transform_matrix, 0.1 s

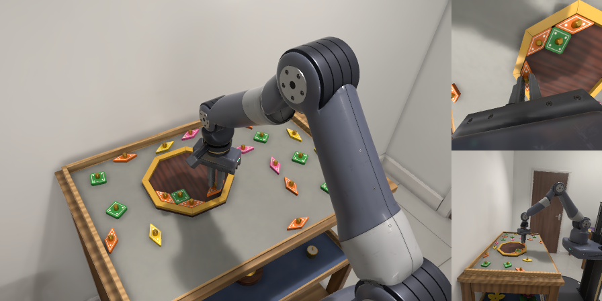R 564 29 63, 0 0 -100, 82 57 0, 12. Base. Camera -41 414 831, 61 -41 -67, -53 -85 4
matrix: -0.571 0.821 -0.002 0.564 0.821 0.571 0.000 0.029 0.001 -0.001 -1.000 0.063; gripper: 0.012
base: 0.000 0.000 0.000

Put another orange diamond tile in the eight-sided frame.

matrix: -0.577 0.817 -0.003 0.564 0.817 0.577 -0.001 0.029 0.001 -0.003 -1.000 0.062; gripper: 0.002
